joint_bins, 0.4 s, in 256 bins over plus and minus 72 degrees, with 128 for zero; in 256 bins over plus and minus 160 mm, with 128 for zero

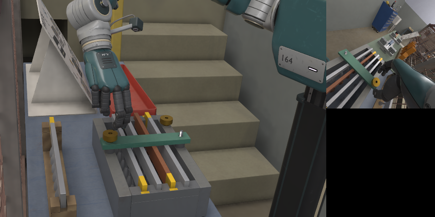R joints 115 39 -127 87 -34 49 117, 565 -89 154, 0 0 -100, 11 99 0, 47, tips 14 16 124, 24 78 125, 6 78 125, -10 40 66, -21 39 60. Torso joints 664. Base. Camera 968 573 549, -57 -70 -43, -80 59 10

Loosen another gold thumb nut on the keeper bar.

126 128 129 129 122 122 140 124 128 128 128 128 128 128 128 128 128 128 128 128 128 128 128 128 128 128 128
